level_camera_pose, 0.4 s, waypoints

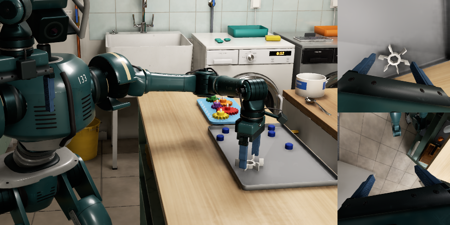R -296 309 914, 0 100 0, 74 0 68, 110. L 241 573 1277, -1 100 0, -48 0 -88, 96. Base. Camera 603, 0 32 95, 100 0 0
R426577478500600500574500568110 L560643569499600500452500412096 B500500500

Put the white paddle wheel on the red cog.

L560643569499600500452500412073
